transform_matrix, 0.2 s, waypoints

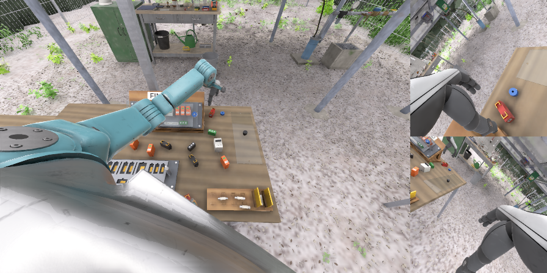R 390 -400 283, 0 0 -100, 86 50 0, 96, tips 15 -12 123, 21 106 124, 4 106 125. L 646 319 124, -2 7 -100, -99 -15 1, 75, tips 15 -2 124, 21 -92 126, 4 -92 125. Base. Head 31 53. Camera 107 39 592, 51 31 -80, 52 -85 0
right matrix: -0.502 0.865 -0.003 0.390 0.865 0.502 -0.001 -0.400 0.000 -0.003 -1.000 0.283; gripper: 0.096; thumb: 0.015 -0.012 0.123; index: 0.021 0.106 0.124; middle: 0.004 0.106 0.125
left matrix: 0.152 -0.988 -0.016 0.646 -0.986 -0.153 0.065 0.319 -0.067 0.006 -0.998 0.124; gripper: 0.075; thumb: 0.015 -0.002 0.124; index: 0.021 -0.092 0.126; middle: 0.004 -0.092 0.125
base: 0.000 0.000 0.000
head: 0.548 0.930

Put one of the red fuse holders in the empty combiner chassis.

right matrix: -0.504 0.864 0.010 0.390 0.864 0.504 -0.004 -0.400 -0.009 0.006 -1.000 0.283
left matrix: 0.157 -0.988 -0.009 0.649 -0.985 -0.157 0.067 0.316 -0.068 -0.001 -0.998 0.064; gripper: 0.076; thumb: 0.015 -0.002 0.125; index: 0.021 -0.091 0.126
